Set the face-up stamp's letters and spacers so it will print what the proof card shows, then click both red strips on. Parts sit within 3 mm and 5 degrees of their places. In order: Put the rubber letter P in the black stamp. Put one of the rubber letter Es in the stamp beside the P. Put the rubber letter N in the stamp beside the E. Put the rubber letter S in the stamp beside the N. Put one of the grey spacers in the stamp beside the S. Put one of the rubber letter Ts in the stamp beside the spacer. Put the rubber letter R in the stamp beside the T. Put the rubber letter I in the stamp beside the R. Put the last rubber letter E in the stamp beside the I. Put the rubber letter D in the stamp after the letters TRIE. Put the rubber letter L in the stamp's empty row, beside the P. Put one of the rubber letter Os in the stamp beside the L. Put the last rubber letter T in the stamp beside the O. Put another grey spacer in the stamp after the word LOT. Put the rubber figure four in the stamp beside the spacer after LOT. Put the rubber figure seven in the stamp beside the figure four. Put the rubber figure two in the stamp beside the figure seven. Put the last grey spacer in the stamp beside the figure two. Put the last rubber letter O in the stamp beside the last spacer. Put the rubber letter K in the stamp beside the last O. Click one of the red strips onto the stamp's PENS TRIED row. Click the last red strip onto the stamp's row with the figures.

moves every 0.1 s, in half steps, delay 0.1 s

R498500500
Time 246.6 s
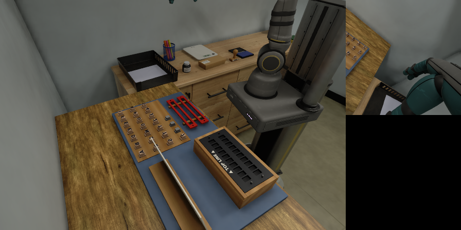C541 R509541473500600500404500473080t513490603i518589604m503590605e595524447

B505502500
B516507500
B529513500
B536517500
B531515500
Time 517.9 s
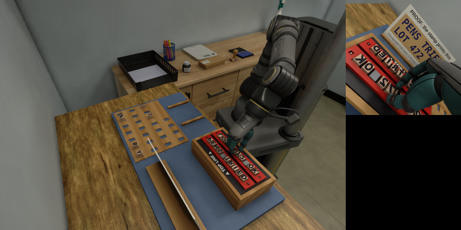C541 R544613342499600500412499453003t519525605i517553605m505528569e594557429

R498526500
R498524500t501499500i501500500
R498514500
R498502500t502499500
R498488500i502501501
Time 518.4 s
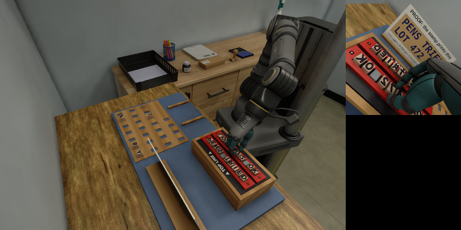C541 R544613342500600499412499453003t519524604i518553605m505528569e594557429

R500478500t501499501i501501501
R500476500
Rt499501500i499499499
hold
hold
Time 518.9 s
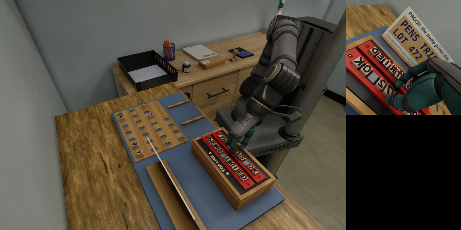C541 R544610342500600500412500453005t520523605i519554606m505528569e594557430

hold
hold
R498480502t493494500i500507501m499522532
R499460504t493488500i500513500m499533534
R504432512t494483500i500517500m499537529
R514414522i500514500
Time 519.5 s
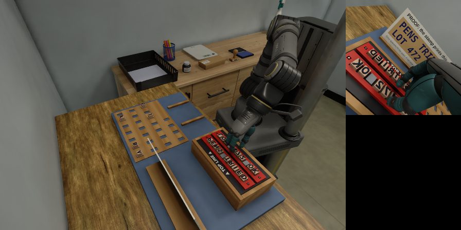C541 R544607342499600500412499453024t514518605i518561605m504549599e595557430

R527406540m500517504
R537408555
R540418563m500506501
R540426563
R533440554
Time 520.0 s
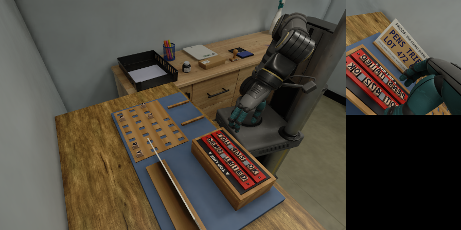C541 R550590350499600500412499453052t512507605i518572606m504572605e604559436

R527454542
R517470530
R509480517
R504490510
hold
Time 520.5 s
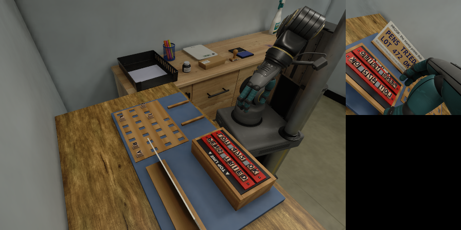C541 R554582357499600500412499453052t512507605i518572606m504572605e608560439

R498498502
hold
hold
hold
hold
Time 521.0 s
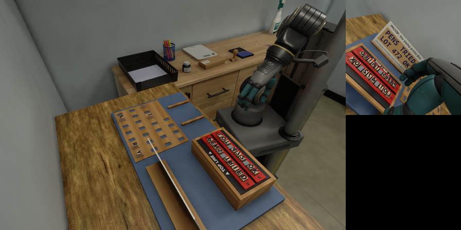C541 R555582357499600500412499453052t512507605i518572606m504572605e608560439

hold
hold
hold
hold
hold
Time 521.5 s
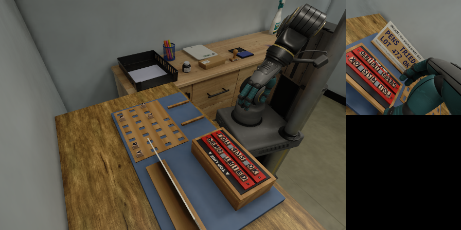C541 R555582357499600500412500453052t512507605i518572606m504572605e608560439

done
